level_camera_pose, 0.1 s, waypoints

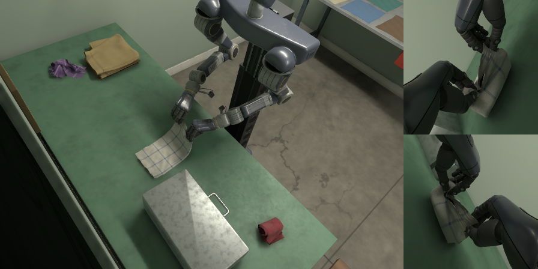R -2 1136 910, -38 85 -37, -12 -44 -89, 0, tips 14 49 121, 20 58 126, 4 53 123, -13 50 122, -28 53 109. L 60 1145 819, -43 85 -30, 90 44 -6, 0, tips 17 -47 121, 20 -58 126, 4 -55 125, -13 -50 122, -28 -53 109. Base. Camera 2041, 8 80 59, 100 -10 0
R500784478462585463488456411000t500500500i500500500m500500500r500500500l500500500 L515786455457585470590544494000t500500500i500500500m500500500r500500500l500500500 B500500500

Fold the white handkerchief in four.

R501785479466588466486459410000t504518490i499481492m501496498l500501500 L516787456460587472591540496000t502482491i500517493m501506497l501500500 B500499500
